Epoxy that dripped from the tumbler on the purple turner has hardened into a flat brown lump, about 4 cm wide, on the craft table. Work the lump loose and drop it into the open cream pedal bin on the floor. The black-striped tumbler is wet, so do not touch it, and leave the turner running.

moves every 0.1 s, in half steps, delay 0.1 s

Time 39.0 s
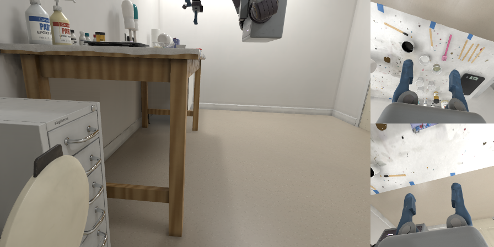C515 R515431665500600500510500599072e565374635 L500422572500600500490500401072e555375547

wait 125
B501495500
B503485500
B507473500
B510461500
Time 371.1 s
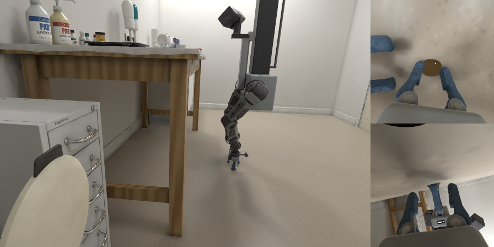C515 R596676638485555418598500482060e594590694 L593680623500600500482500402032e570582589

hold
hold
hold
hold
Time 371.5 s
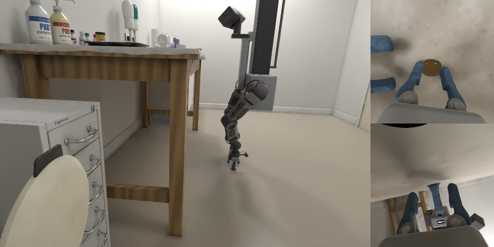C515 R596676638485555418598500482060e594590693 L593680623500600500482500402032e570582589

hold
hold
hold
hold
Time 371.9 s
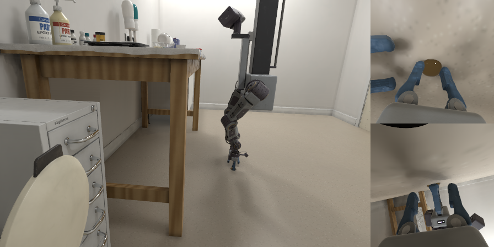C515 R596676638485555418598500482060e594590693 L593680623500600500482500402032e570582589

hold
hold
hold
hold
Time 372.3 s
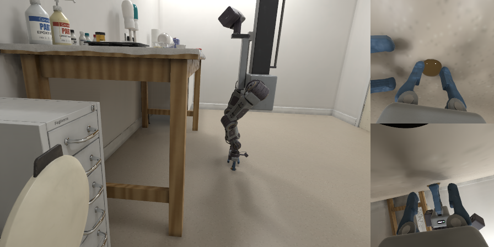C515 R596676638485555418598500482060e594590693 L593680623500600500482500402032e570582589

hold
hold
hold
hold
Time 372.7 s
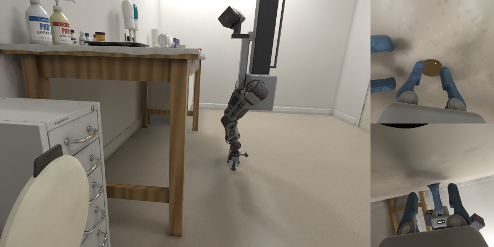C515 R596676638485555418598500482060e594590693 L593680623500600500482500402032e570582589

hold
hold
hold
hold
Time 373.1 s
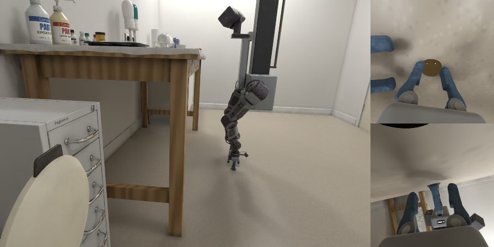C515 R596676638485555418598500482060e594590693 L593680623500600500482500402032e570582589

hold
hold
hold
hold
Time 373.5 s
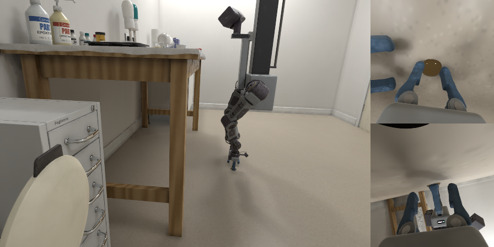C515 R596676638485555418598500482060e594590693 L593680623500600500482500402032e570582589

hold
hold
hold
hold
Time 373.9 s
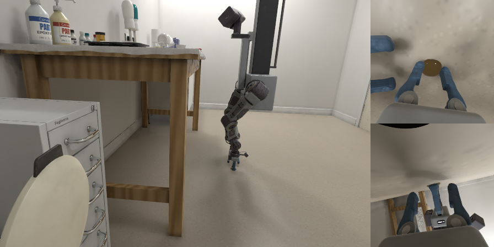C515 R596676638485555418598500482060e594590693 L593680623500600500482500402032e570582589

hold
hold
hold
hold
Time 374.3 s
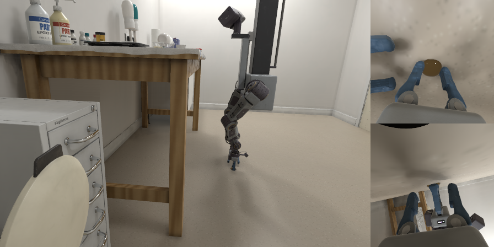C515 R596676638485555418598500482060e594590693 L593680623500600500482500402032e570582589

hold
hold
hold
hold
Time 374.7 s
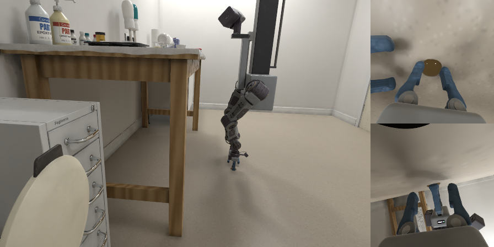C515 R596676638485555418598500482060e594590693 L593680623500600500482500402032e570582589

Le504508486
Le509518471
Le515524458
Le520526456
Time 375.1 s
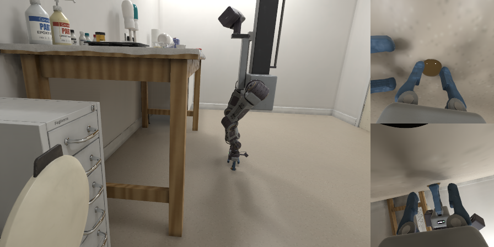C515 R596676638485555418598500482060e594590694 L593680623500600500482500402032e571584585

L499500497500500500524e520522461
Le513514473
L499498502
L500498509
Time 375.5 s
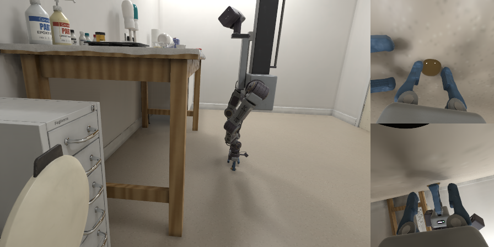C515 R596676638485554418598500482060e594590693 L593680622500600500482500402041e573587580

L500502513
L499510511
L500516504
hold
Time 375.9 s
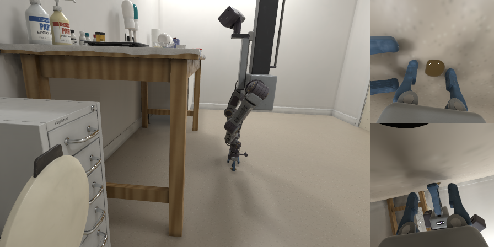C515 R596676638485555418598500482060e594590693 L593681624500600500482500402055e574587581

hold
hold
hold
hold
